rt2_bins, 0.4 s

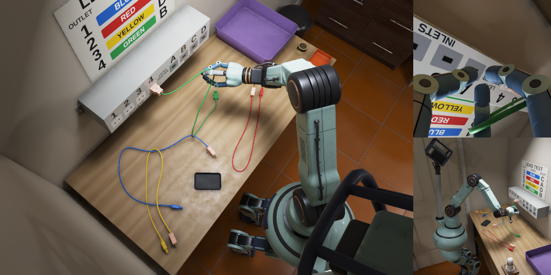R 448 -365 1027, 95 6 -32, -7 100 -2, 11, tips 0 -14 147, 12 5 147, -12 7 147. Base. Camera 267 280 1978, 9 -38 -92, -94 -33 4

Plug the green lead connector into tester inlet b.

0 124 140 105 133 174 146 176 128 125 128 131 130 128 125 130 127 128 128 128
